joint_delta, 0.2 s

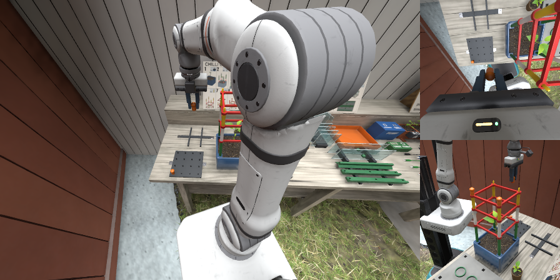R joints -5 2 100 0 78 25, 481 39 407, 0 0 -100, -34 -94 0, 20. Torso joints 465. Base. Head -18 48. Camera -1 126 735, 64 -21 -74, -31 -95 0

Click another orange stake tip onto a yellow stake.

R553520426496556446480 E501500
